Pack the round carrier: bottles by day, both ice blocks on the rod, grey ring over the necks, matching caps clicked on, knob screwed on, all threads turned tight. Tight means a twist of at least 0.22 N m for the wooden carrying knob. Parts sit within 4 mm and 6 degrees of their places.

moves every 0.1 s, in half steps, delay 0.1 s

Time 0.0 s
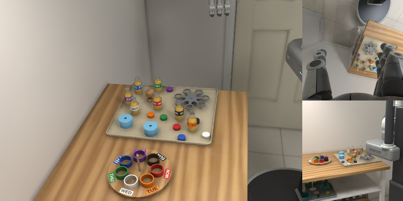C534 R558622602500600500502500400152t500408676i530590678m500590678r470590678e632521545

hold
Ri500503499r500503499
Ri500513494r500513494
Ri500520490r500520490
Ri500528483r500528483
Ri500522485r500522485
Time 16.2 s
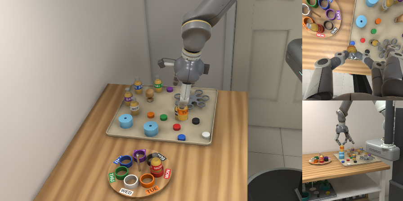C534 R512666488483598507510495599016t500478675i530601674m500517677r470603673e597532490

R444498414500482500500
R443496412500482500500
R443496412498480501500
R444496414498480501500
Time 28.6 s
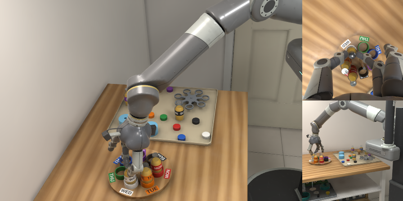C534 R466691439475597495463496593023t500474676i530598675m500521678r470594676e564575473

R502468504500502500500t500494500i500519487r500517490
R505452524500504500500i500513490m500503500r500515490
R509444547500506500500i500509493r500511492
R512454574500512500500i500506495r500509493
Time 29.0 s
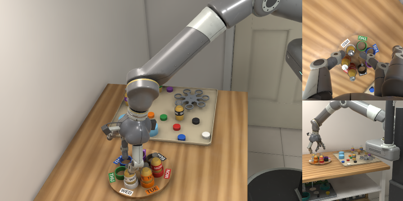C534 R466685441474597495465495594042t500466676i530618663m500531678r470614665e566571474

R516470590500514500500i500504497r500506495
R515484599502514499500
R517492602502516499500
R517498602499516498500
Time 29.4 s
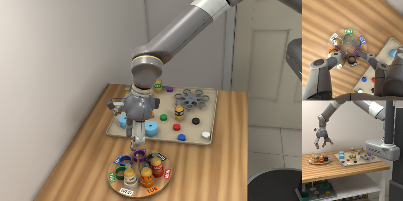C534 R470677460473596498474495596042t500466676i530624657m500531678r470624657e570559481

R519500602499514498500
R517504602502516499500
R517504602502516499500
R518504600500514500500
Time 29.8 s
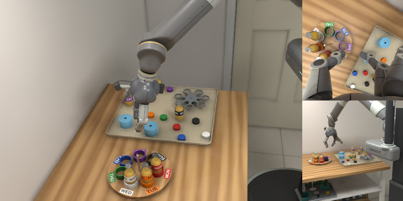C534 R474677482474596501486496599042t500466676i530625657m500531678r470625657e571552490

R517504602500516500500
R517504602500516500500
R517504602500516500500
R519506602502516499500
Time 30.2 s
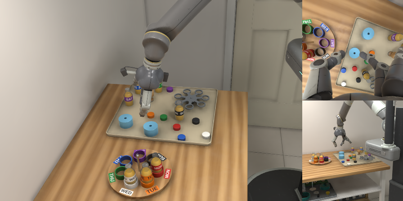C534 R478678505473596503498496600042t500466676i530625657m500531678r470625657e572548499

R517504602502514499500
R516504601500514500500e497494550
R516504601500516500500e498496552
R519506602500516500500e497500546
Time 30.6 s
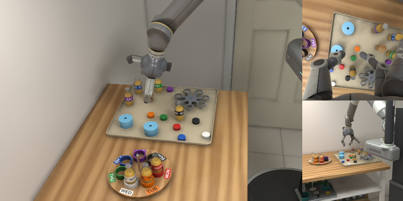C534 R481679528474596507509496599042t500466676i530625657m500531678r470625657e571547508

R519504602500516500500e498502543
R516504601500516500500e496502544
R516504601500514500500
R517506602502514499500
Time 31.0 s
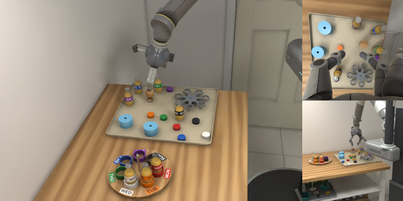C534 R486680550475596509522496598042t500466676i530625657m500531678r470625657e571547519

R518508600502516499500
R517510593500514500500
R515512584500512500500
R510518559500510500500
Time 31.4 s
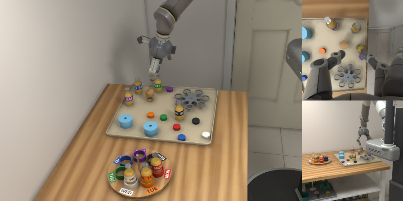C534 R490682572477597512532496595042t500466676i530625657m500531678r470625657e570549529

R505520531
R501510511
R499502503
hold
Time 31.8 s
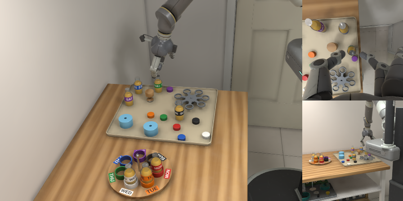C534 R491686581478597513536496593042t500466676i530625657m500531678r470625657e568552534

hold
R502510499t500504500m500496500
R504518500501502502500t500505500m500495500
R503526501t500505500m500495500
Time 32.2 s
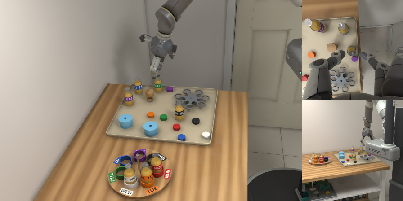C534 R491686581477597513536496593041t500466676i530625657m500531678r470625657e568552534

R500528500t500505500m500495500
R502526499t500505500m500495500
R500522500t500505500m500495500
R500512500t500505500m500495500
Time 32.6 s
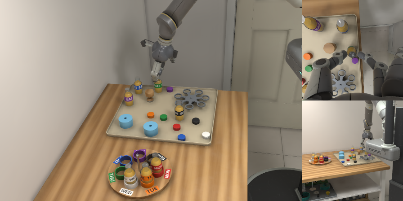C534 R491692581477596514537496593029t500472676i530625657m500524678r470625657e566555535

Rt500505500m500495500
Rt500505500m500495500
Rt500501500m500495500
Rt500504498i500499501m500492497r500498502
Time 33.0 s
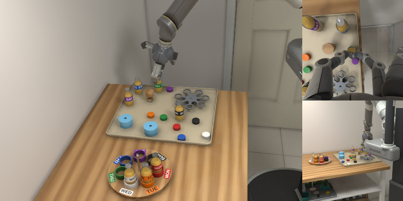C534 R491694581477596514537496593019t500477676i530625657m500520679r470625657e565556535

Rt500510496i500495504m500485493r500494505
Rt500515494i500492507m500479490r500493506
Ri500492506m500480491r500493506
Rt500515495i500492506r500492506
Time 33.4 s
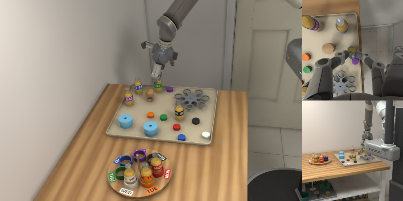C534 R491694581477596514537496593016t500478675i530619662m500517677r470619662e565556535

Ri500492506r500492506
R500496500i500492505r500492506
R500484500i500492505r500492505
R500468500i500492505
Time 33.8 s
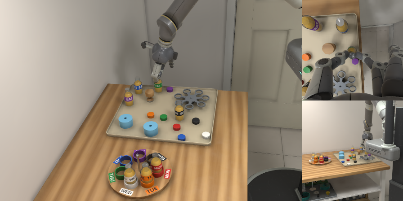C534 R491693581477596514537496593016t500479676i530609669m500518677r470611668e565556535

R502440499i500492505r500497502
R500420496i500493504r500496502
R494422468499498498500
R485440441499496498500
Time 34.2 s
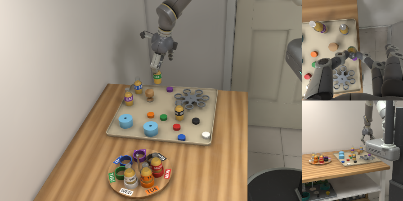C534 R491679580476596514537496593016t500479676i530600674m500518677r470604672e570549532

R477470414500496500500i500498500r500497502
R476494401502494499500r500496502
R473504396501494497500i500498501e494504450
R471506396499494498500i500497501r500499500e493506452
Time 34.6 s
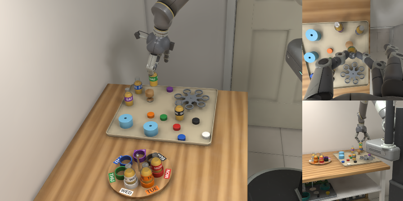C534 R486674561476596513533495594016t500479676i530597675m500518677r470599675e572545521

R472506398500494500500r500499500e494508450
R474506397500494500500r500498501e495510447
R476506396500494500500
R474506397500494500500r500497501
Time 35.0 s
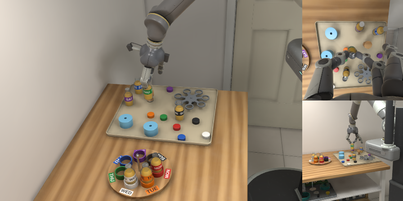C534 R480676538476596512529495596016t500479676i530594676m500518677r470597675e571547510

R474504397500494500500
R474504397498492501500
R475506399498492501500
R475506399500494500500
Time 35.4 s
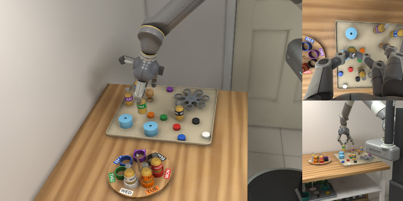C534 R474677515476596510524496597016t500479676i530594676m500518677r470595676e570551498

R474506397500494500500
R473504396499494503500
R474504397499494503500
R475504399500494500500
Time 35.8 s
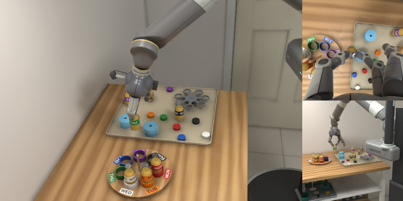C534 R468678492475596509520496598016t500479676i530594676m500518677r470595676e569557487

R474506397500494500500
R474506397498494501500
R475504399498492501500
R473504400501492502500
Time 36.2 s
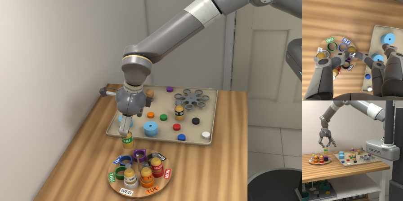C534 R462679469475597508515496599016t500479676i530594676m500518677r470595676e567566477

R475506404501494502500
R478510415498496501500
R486518451
R494524483498498501500
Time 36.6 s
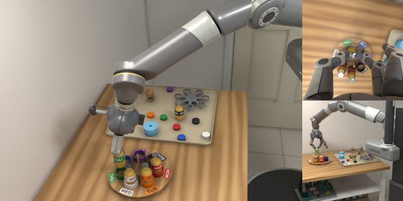C534 R457682449475596508511495599016t500479676i530594676m500518677r470595676e564579470

R499516498
hold
hold
R500498500
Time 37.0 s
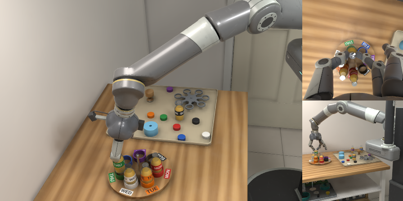C534 R457685449474596507511496599016t500479676i530594676m500518677r470595676e563582469

R500500500
R503506501
R504512500
R503516501
R500518500
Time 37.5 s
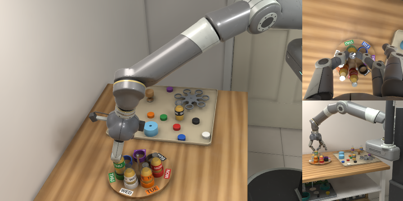C534 R457686449474596507511496599016t500479676i530594676m500518677r470595676e563582469

R501522502
R501520502
R500510500
hold
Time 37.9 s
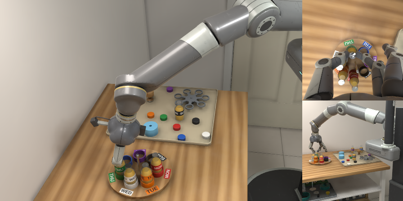C534 R457691449475596507511496599016t500479676i530594676m500518677r470595676e562585468

hold
R500500500t500511496m500484494
Rt500504499m500495499
R500500500500502500500t500499500m500501500
Rt500498500m500502500
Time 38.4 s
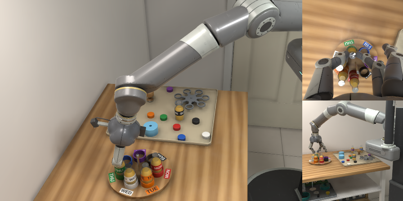C534 R457691449474596507511496599017t500478676i530594676m500519678r470595676e562585468

R500500500t500496500m500503500
R501496502t500496500m500503500
R501484502t500490500i500514493m500511500r500515492
R502470504i500517491r500517491
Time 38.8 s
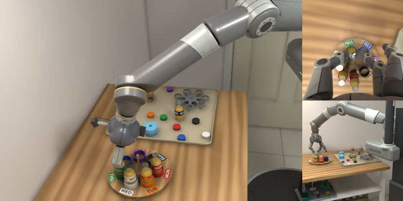C534 R457690449474596507512496599025t500474676i530595676m500522678r470595676e562585468

R502452523500502500500i500521488m500507500r500517490
R504444547i500518488m500503500r500516489
R506452574501504502500i500513490r500513490
R507470594r500510492
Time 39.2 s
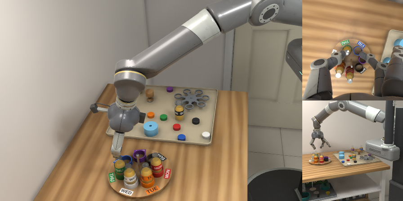C534 R458680456474596507513496599041t500467676i530620662m500531678r470617663e564577470

R507484600500504500500i500504496e502452546
R508492602500506500500i500504496e500460547
R509498604501506502500i500504496r500501499e501466544
R510502601501506502500i500503497
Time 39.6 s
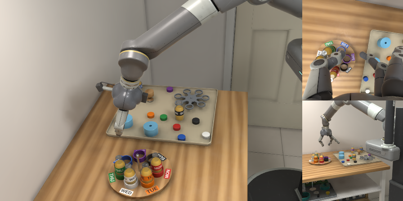C534 R460677478473596509516496599042t500467676i530621660m500532678r470624658e566566479

R508504602
R507504605503504501500
R507504605501506502500i500503497
R508506602501506502500
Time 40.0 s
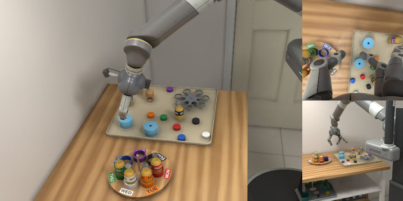C534 R462678501472595510520495598042t500467676i530620661m500532678r470624657e565560489

R509504604501504502500i500503497
R508504602501504502500i500503497
R508504602501506502500i500503497
R508504602501506502500i500506494
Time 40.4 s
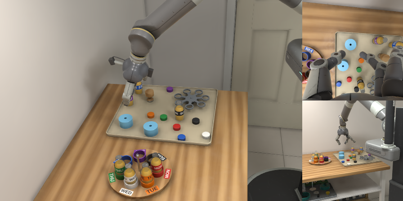C534 R463679524471595512523495597042t500467676i530618663m500532678r470624657e564557500

R509506604501506502500
R509506604
R508506602501504502500
R508504602501506502500
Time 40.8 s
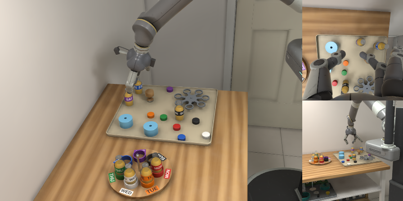C534 R465680547470595513527495596042t500467676i530619662m500532678r470624657e563557512

R508504602501506502500
R508506602501504502500
R507512596499504503500
R508516583499504503500e497514559
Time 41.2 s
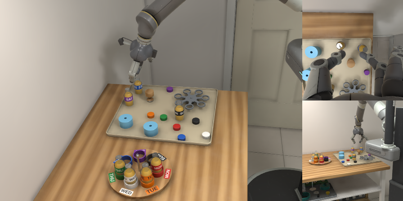C534 R467681570470594514531495595042t500467676i530619662m500532678r470624657e562559525

R505518557e497512541
R504516531501502502500e495512522
R501510513e497508508
Re498502501
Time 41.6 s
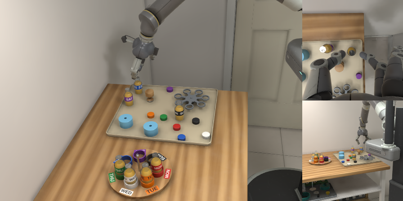C534 R468685581469594515532496594042t500467676i530619662m500532678r470624657e561562534

hold
hold
R499512498t500504500m500496500
R500520500t500505500m500495500
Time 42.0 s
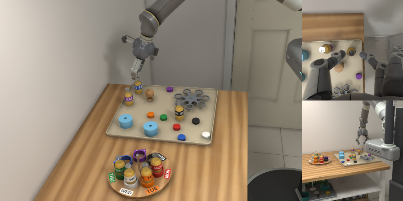C534 R468686581469594515533496594042t500467676i530619662m500532678r470624657e561562534

R500526500t500505500m500495500
R500528500t500505500m500495500
R502528499t500505500m500495500
R500522500t500505500m500495500
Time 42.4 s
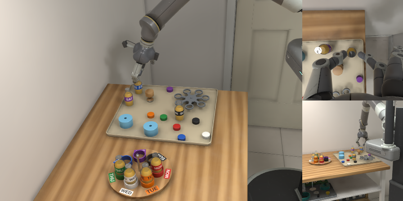C534 R468692581469594515533496594030t500472676i530619662m500525678r470624657e559565535

R500512500t500505500m500495500
Rt500505500m500495500
Rt500505500m500495500
Rt500499500m500495500
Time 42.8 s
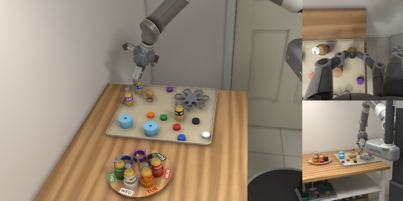C534 R468694581469594515533496594020t500477676i530619662m500520678r470624657e558567535

Rt500504498i500505496m500492497r500498501
Rt500510496i500501499m500484493r500493506
Rt500516494i500497503m500479490r500493506
Ri500493506m500481491r500492506
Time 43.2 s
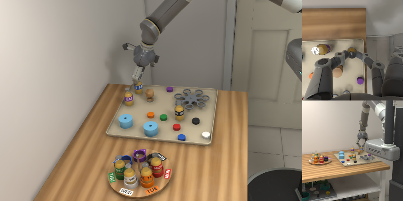C534 R468694581469594515533496594016t500478676i530619662m500517678r470621660e558567535

Ri500493505m500480492r500492506
Ri500493505r500492506
R500496500i500496503r500492505
R500484500m500480491r500492505
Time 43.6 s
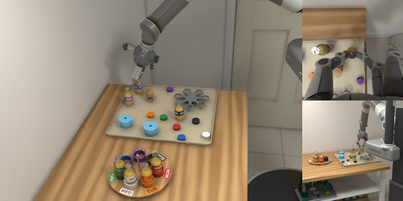C534 R468694581469594515533496594016t500478675i530608670m500518678r470611667e558567535

R499466498i500501499r500492505
R499438489500498500500r500492505
R499418474500496500500r500492504
R497416451501492497500i500497502r500495502
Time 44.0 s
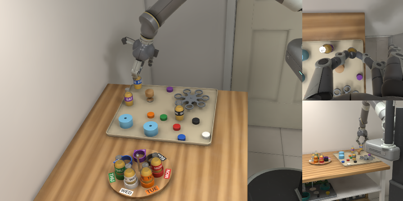C534 R468684579468594515532496595016t500479675i530608670m500518678r470601673e560562534

R496426431501488497500i500495503r500497501
R494444412500486500500i500496502r500497501
R495462401499486498500
R495478394499484498500i500498501
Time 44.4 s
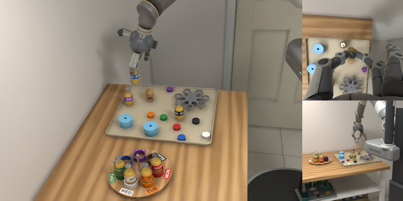C534 R467670563467594512523496597016t500479675i530603673m500518678r470596675e566552525

R494490392500482500500i500496502
R492498393500482500500e508492465
R494504392499484498500e503498468
R494510392499484498500i500497501
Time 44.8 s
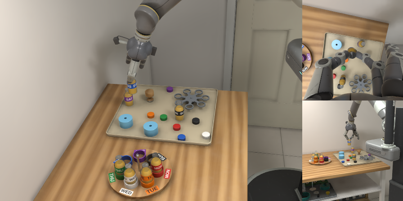C534 R465668539466594508510495599016t500479675i530600674m500518678r470595676e569549516

R494514392500482500500
R494518392500482500500
R495518394498484501500i500497501
R493518395498484501500
